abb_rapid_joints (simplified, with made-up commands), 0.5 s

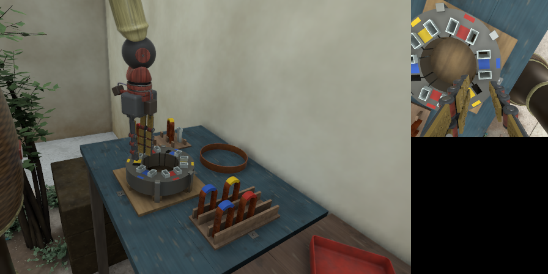R joints 7 20 48 96 1 15 53, 485 -57 140, 1 0 -100, -88 -48 -1, 33. Torso joints 424. Base. Camera 245 -685 509, 55 72 -42, 82 -56 10
MoveAbsJ [7.3,20.3,47.7,96.5,0.9,14.8,52.9], v10, fine, tool0;
g_MoveTo 33.2;
Set_torso [424.0];
Set_base [0.0,0.0,0.0];

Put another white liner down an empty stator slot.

MoveAbsJ [-6.0,22.6,44.7,92.7,0.6,19.8,76.9], v300, fine, tool0;
g_MoveTo 23.2;
